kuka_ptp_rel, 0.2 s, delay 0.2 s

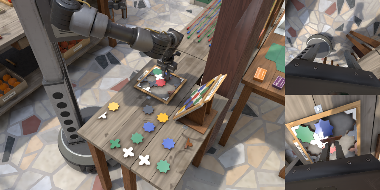R joints 66 12 -100 65 -67 -14 -80, 531 -133 860, -1 0 -100, 67 -74 -1, 18. L joints 79 64 -111 131 -69 -23 46, 319 379 983, 0 0 -100, 95 -30 0, 80. Torso joints 913. Base. Camera 192 -1136 1879, 13 65 -75, 98 -19 0

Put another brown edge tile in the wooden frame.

R: PTP_REL {A1 -0.53, A2 -4.46, A3 -1.85, A4 -10.24, A5 1.37, A6 4.13, A7 -4.44}
R: GRIP(8.6)
L: PTP_REL {A1 0.03, A2 -0.09, A3 0.00, A4 0.05, A5 -0.07, A6 -0.01, A7 0.16}
